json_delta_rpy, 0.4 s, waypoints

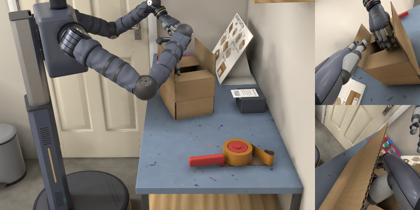R 493 -197 196, 1 -2 -100, 10 99 -2, 96, tips 15 -12 123, 21 106 124, 4 106 125, -13 107 122, -28 103 103. L 562 -13 253, 9 -24 -97, -28 93 -26, 29, tips 55 -104 74, 27 -143 97, 5 -153 102, -18 -145 97, -39 -123 85. Base. Camera -130 -1658 889, 30 82 -49, 93 -36 -4

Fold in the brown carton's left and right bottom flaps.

{"right": {"position": {"x": 0.6, "y": -1.9, "z": -3.0}, "rotation": {"roll": 0.0, "pitch": 0.2, "yaw": -0.1}, "thumb": {"thumb_x": 0.0, "thumb_y": -2.2, "thumb_z": -0.7}, "index": {"index_x": -0.1, "index_y": 0.2, "index_z": 0.3}, "middle": {"middle_x": 0.0, "middle_y": 1.9, "middle_z": -0.9}, "ring": {"ring_x": 0.1, "ring_y": -0.2, "ring_z": 0.1}, "little": {"little_x": -0.3, "little_y": 1.3, "little_z": -0.4}}, "left": {"position": {"x": 55.8, "y": -64.7, "z": -3.2}, "rotation": {"roll": -6.3, "pitch": -0.8, "yaw": 11.2}, "thumb": {"thumb_x": 0.0, "thumb_y": -0.2, "thumb_z": 0.2}, "index": {"index_x": 0.0, "index_y": 0.0, "index_z": 0.1}, "middle": {"middle_x": -0.2, "middle_y": 0.0, "middle_z": 0.1}, "ring": {"ring_x": 0.1, "ring_y": 0.1, "ring_z": 0.1}}, "base": {"forward": -0.2, "left": 0.0, "turn_left": 0.0}}
